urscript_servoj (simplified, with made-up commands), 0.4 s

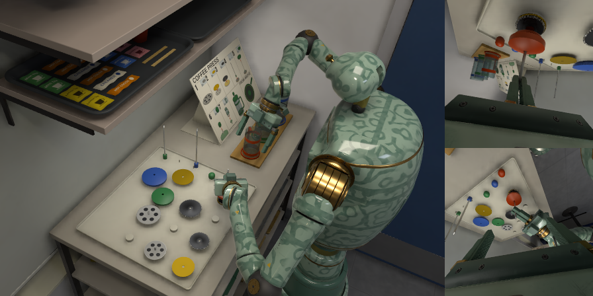R joints 108 33 -98 132 101 -66 50, 347 -3 268, 16 46 -87, -95 32 -1, 110. L joints 11 43 -37 128 59 -47 3, 392 74 124, 48 -74 -47, 84 53 1, 4. Torso joints 393. Base. Camera 5 1010 1165, 30 -68 -66, -89 -46 6
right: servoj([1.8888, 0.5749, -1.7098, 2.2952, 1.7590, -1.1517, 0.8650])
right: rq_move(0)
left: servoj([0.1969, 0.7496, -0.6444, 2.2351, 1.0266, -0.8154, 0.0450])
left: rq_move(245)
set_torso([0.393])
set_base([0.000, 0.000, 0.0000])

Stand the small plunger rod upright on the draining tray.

right: servoj([1.8625, 0.5781, -1.7244, 2.2912, 1.7202, -1.1454, 0.8618])
left: servoj([0.1941, 0.7500, -0.6442, 2.2359, 1.0236, -0.8143, 0.0443])
left: rq_move(255)
set_base([0.000, 0.000, 0.0001])
